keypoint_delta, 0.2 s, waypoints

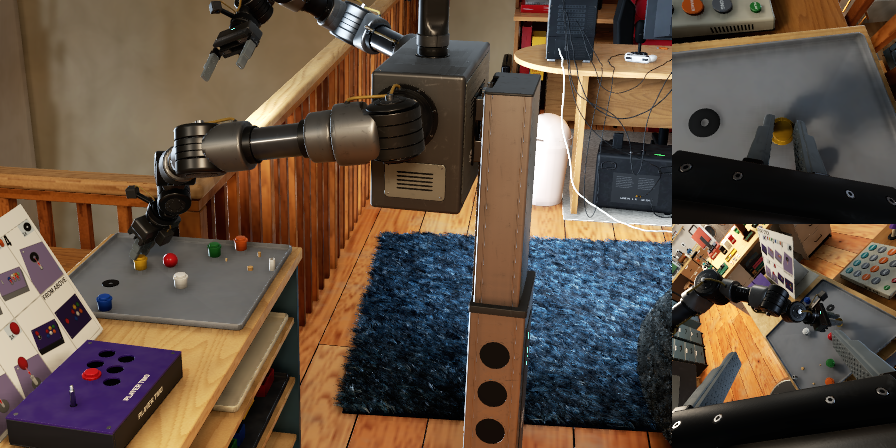R -262 486 2285, -30 57 -77, -75 36 56, 110. L -456 878 2129, -48 81 34, 58 0 81, 23. Camera 1784, 0 36 93, 100 0 0

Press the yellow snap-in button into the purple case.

R500500500 L500497500486499481513499519
